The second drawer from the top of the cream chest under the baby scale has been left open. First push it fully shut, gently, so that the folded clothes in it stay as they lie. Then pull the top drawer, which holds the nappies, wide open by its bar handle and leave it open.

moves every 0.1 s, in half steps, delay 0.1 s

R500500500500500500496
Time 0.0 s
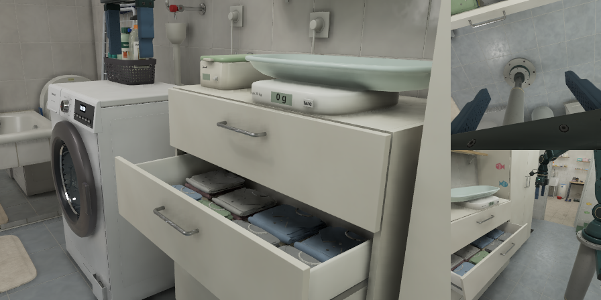C516 R458505425500600500561500421110

R501506503500496500500
R501514510501492498485
R503530520500484496500
R506546531501474494475
R508558539502466492500
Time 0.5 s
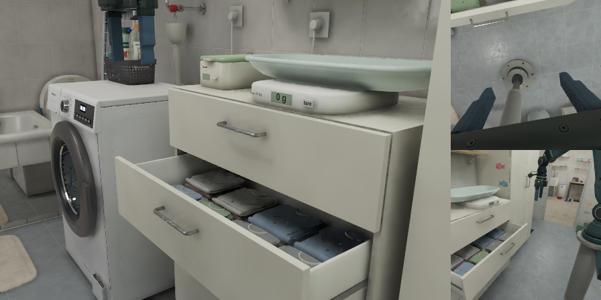C516 R458509428502600500567499426085

R509564542503462490487
R508566543501460489500
R510568544501460489488
R510568544501460489500
R508566543501460489488
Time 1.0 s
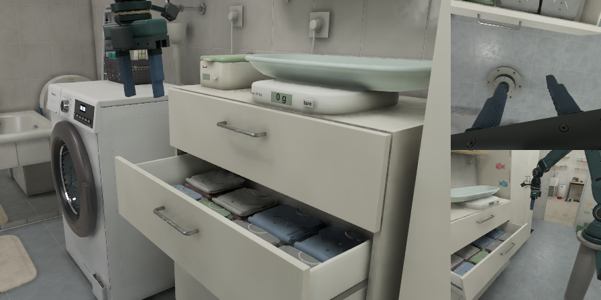C516 R461526439510599504588493452059

R507566545500460488500
R510566544500460488488
R510566544500460488500
R510568544500460488489
R508568543500460488500
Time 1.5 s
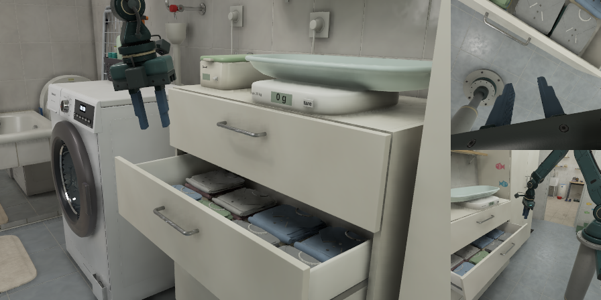C516 R463543450517598508598484485025

R508570543500462488491
R508574543501462487500
R506578542499462486494
R505584541499460486500
R505590541497460485493
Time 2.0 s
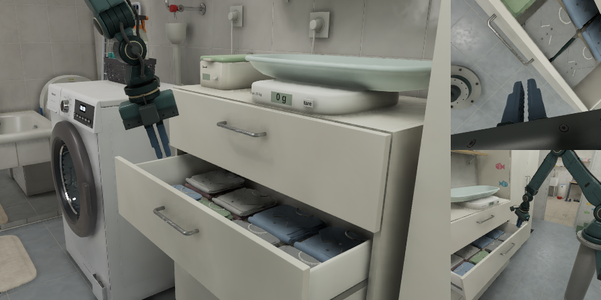C516 R465564462525596514594473522007

R503594540498462483500
R501600539498464483500
R499602536500466484500
R499600531500470484500
R496584523501476487500
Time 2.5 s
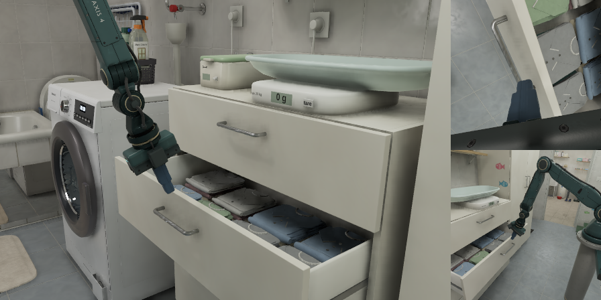C516 R465586470532592521579462548000

R498558517499484490500
R500532509500490496500
hold
R501502498500500500500
hold
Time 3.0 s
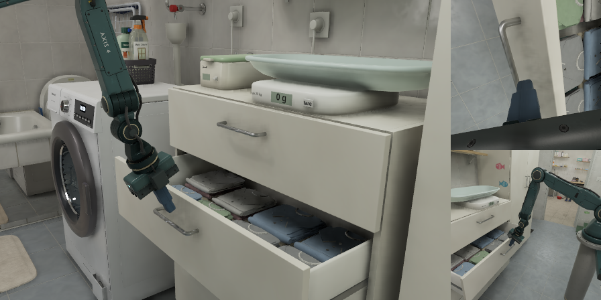C516 R465597473534591525571458556000

hold
R505500507501500498500
R513500514
R522500521504500497500
R527500526505500496500
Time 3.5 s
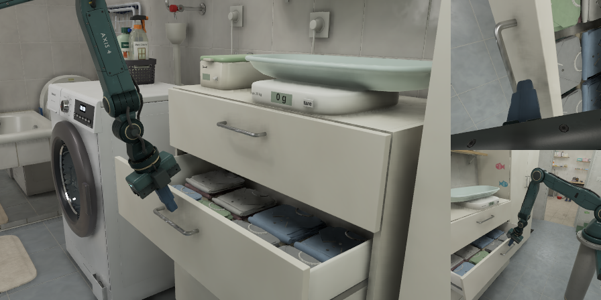C516 R467597475535590525571457556000

R534500530506500494500
R542500539507500492500
R557500550508500489500
R561500554509500487500
R565498556512500486500
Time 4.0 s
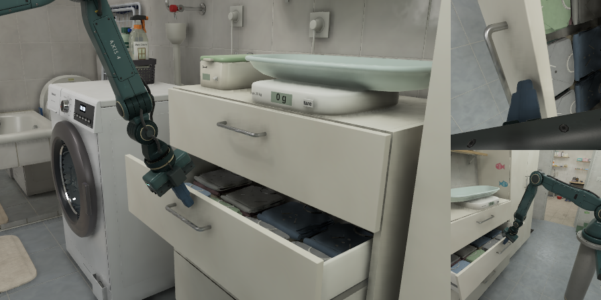C516 R478597484542586529568449553000

R567498557512500486500
R567498557512500486500
R567498557513500484500
R564496554512500486500
R561496552510500485500
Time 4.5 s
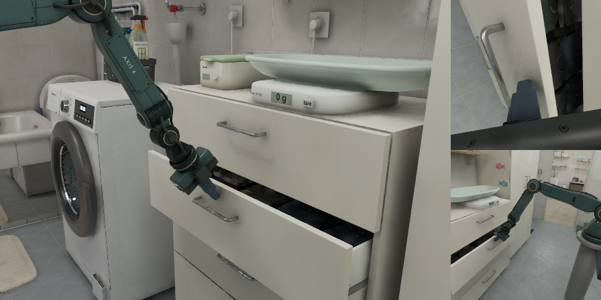C516 R494597497551577537562437547000

R555496546509500487500
R549496540508498489500
R538496530507498492500
R529496523506500494500
R523498517
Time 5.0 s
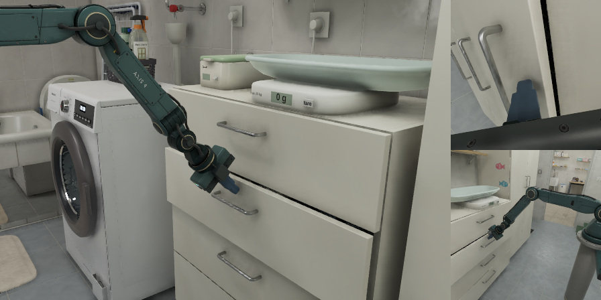C516 R505597506557571542556429543000

R519500515503500495500
R514502512502500496500
R511502508502500496500
R510500508
hold
hold
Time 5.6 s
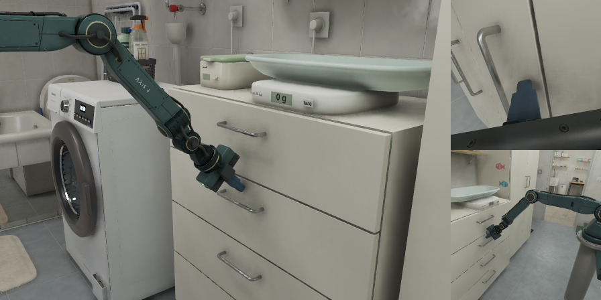C516 R508597508559569543554427542000

R500494500500500500510
R489484492
R468466475498502504500
R450450461494502506515
R447428459493500508500
R452414462492500511504
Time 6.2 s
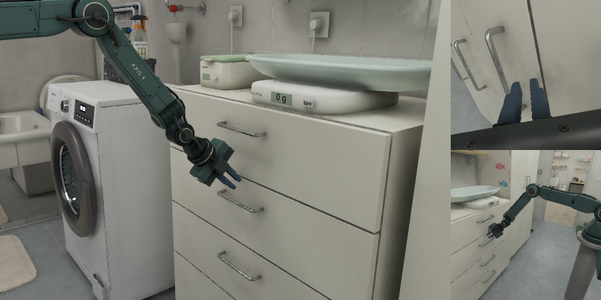C516 R503591504558570542556429543015

R465402472490500515500
R477394480489500517503
R486392488487500516500
R494394494487500516500
R510404510490498515500
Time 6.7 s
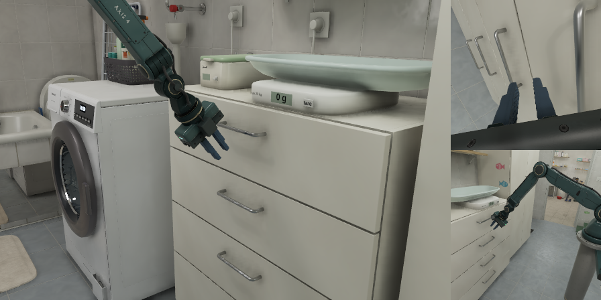C516 R494564498548581534564441549022

R529424523491498513500
R532452525492500510500
R527474522494500506503
R516492513
hold
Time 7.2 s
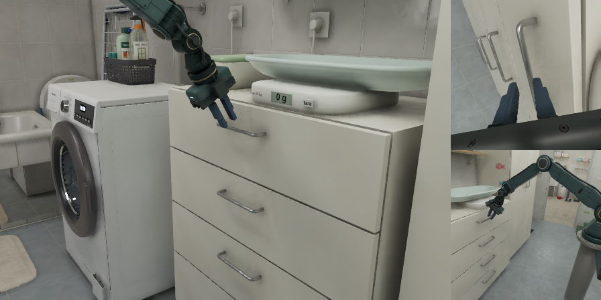C516 R500550502541586529568450553022

hold
hold
hold
hold
R504508502
R508518507
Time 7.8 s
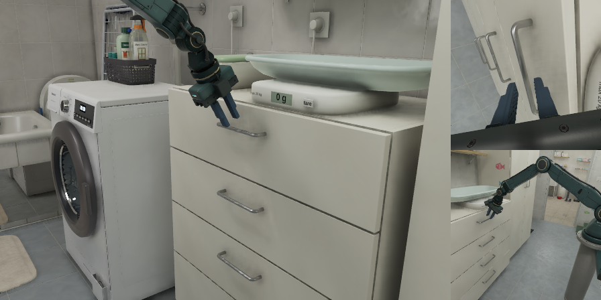C516 R501549503541587529568450553025

R513530509
R517536511
R517534511
R511526508
R506514506
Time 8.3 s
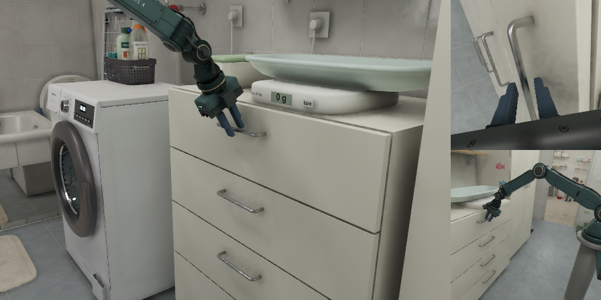C516 R504557505540587529568450553025

hold
hold
R500500500502500501475
hold
hold
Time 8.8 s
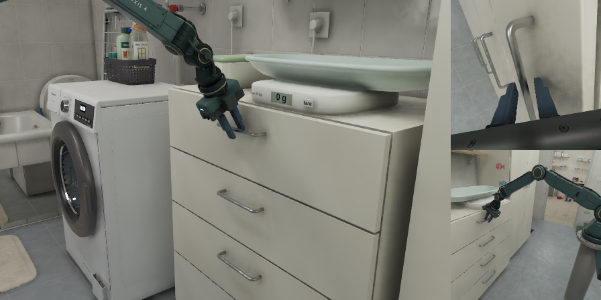C516 R505558506540587530568450553025

hold
hold
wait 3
R492500493
R484500487
R474500481
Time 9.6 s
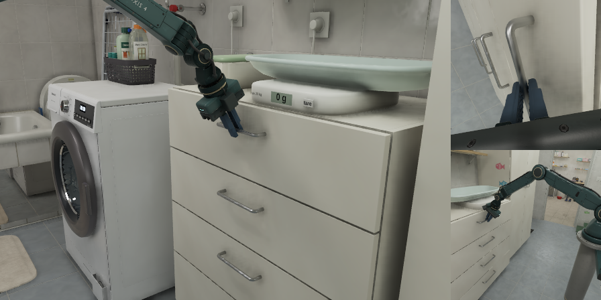C516 R504558505541586530568449553010

R466500475
R454500463495502504500
R447500459494502506500
R437500452493502508500
R430500445495500509500
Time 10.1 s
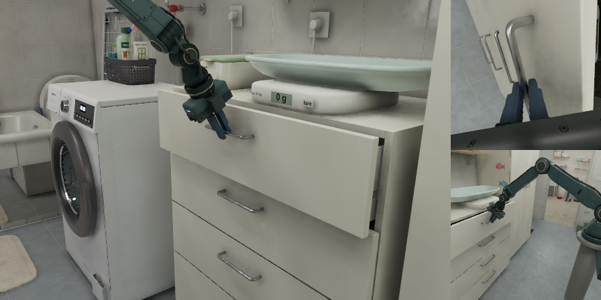C516 R496558499540587529569451553010

R422500439494500511500
R420502438492500511500
R422502439491502513500
R422502439491500513500
R422502439492500511500
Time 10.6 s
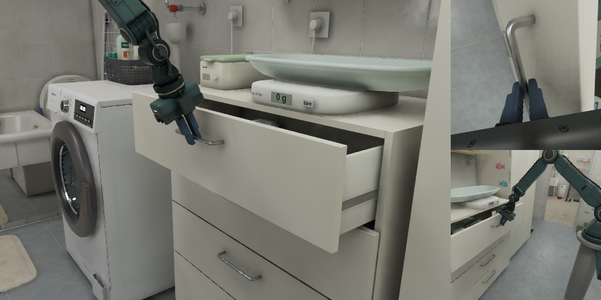C516 R477558484533591523572459556010

R420502438492500511500
R422502439492502511500
R422502439491502513500
R420502438491500513500
R424502440493500512500
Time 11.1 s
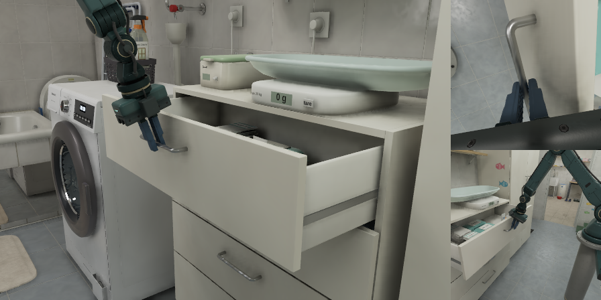C516 R456558468524596516575471559010

R430502445493500512500
R441502454494502511500
R458502468494502506500
R473502478497502505500
R487502491
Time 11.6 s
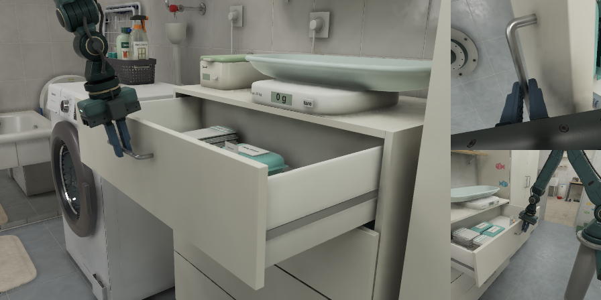C516 R442558458518598512577478560010

hold
R500502500
hold
hold
R500502500499500502510
R500502500499500502508
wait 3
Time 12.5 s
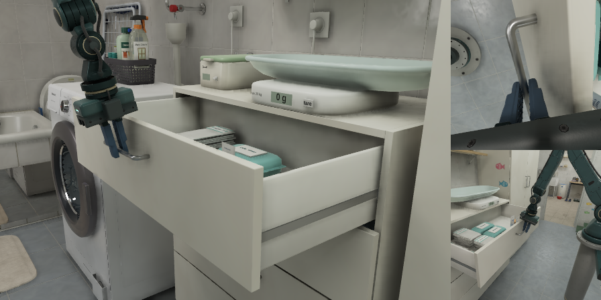C516 R441558457517598511577480560019

hold
R502492501
R498476499
R493450496
R487424491
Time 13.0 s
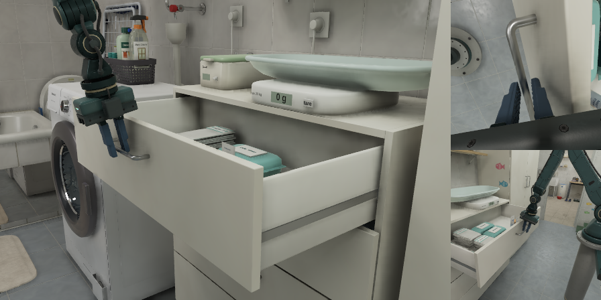C516 R441556457517598512577480560018

R483406489500500500519
R483394489
R485394490500500500540
R489396492500500500540
R492412493500500500540
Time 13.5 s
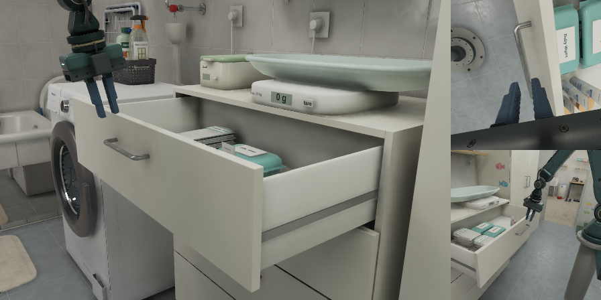C516 R437531454517598512577479560035

R495436497500500500540
R496462498500500500540
R498484499500500500540
R500496500500500500535
hold
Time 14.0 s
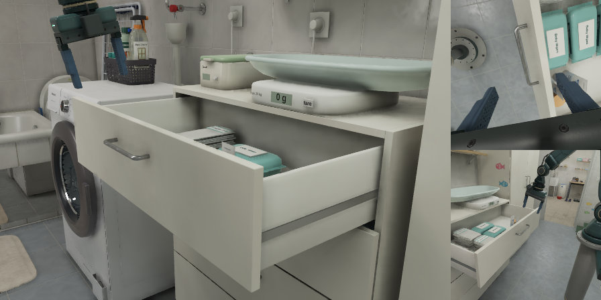C516 R436519453517598512577479560098

hold
hold
hold
hold
hold
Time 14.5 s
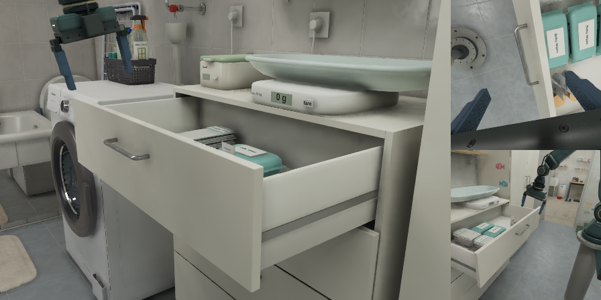C516 R436519453517598512577479560110

hold
hold
hold
hold
hold
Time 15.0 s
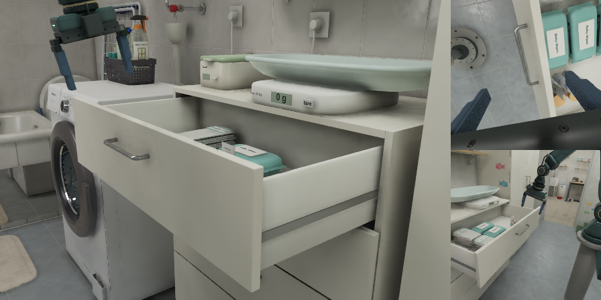C516 R436519453517598512577479560110

hold
hold
hold
hold
hold
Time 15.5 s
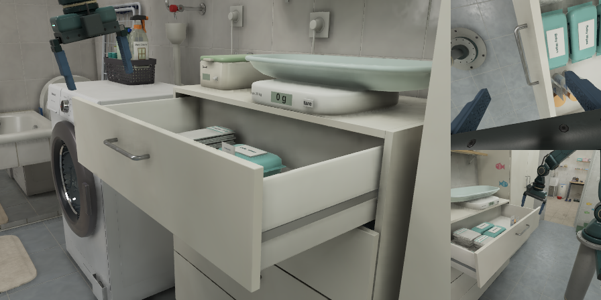C516 R436519453517598512577479560110

done
